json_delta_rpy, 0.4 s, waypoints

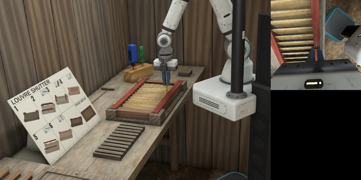R 287 251 126, 0 -1 -100, -81 -59 0, 8. Base. Camera -1087 1289 769, 79 -49 -36, -55 -83 -7

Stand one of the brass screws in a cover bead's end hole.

{"arm": {"position": {"x": -96.6, "y": 134.9, "z": -3.0}, "rotation": {"roll": 0.3, "pitch": 0.2, "yaw": 13.4}, "grip": 0.00}}
